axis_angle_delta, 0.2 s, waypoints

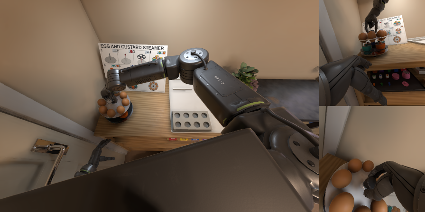R 494 152 136, -1 -3 -100, 58 81 -3, 32, tips 12 18 104, 20 62 106, 5 63 106, -8 34 51, -18 33 46. L 265 217 8, 27 -57 -78, -96 -9 -27, 81, tips 13 10 103, 18 -89 104, 3 -90 105, -11 -90 102, -24 -88 86. Base. Head -15 60. Camera 117 -17 630, 48 -13 -87, -26 -97 0

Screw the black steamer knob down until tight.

right position: 0.2 0.1 0.2; rotation: 0.01 0.00 1.00 30.0; gripper: 3.4; thumb: 0.0 -0.2 0.0; index: 0.0 0.1 0.0; middle: 0.0 0.1 0.0; little: 0.0 0.0 0.0
left position: 0.0 0.1 0.0
base: 0.0 0.0 0.0
